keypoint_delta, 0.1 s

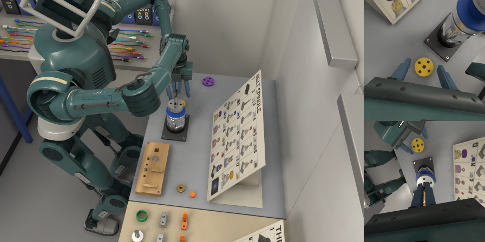R -8 904 935, 0 100 -1, 99 0 -12, 6. L 3 1057 1046, 20 87 -46, -92 0 -39, 68. Base. Camera 1103, 1 76 65, 100 -1 0

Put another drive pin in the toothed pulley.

R499508501506500500494500501 B500500500
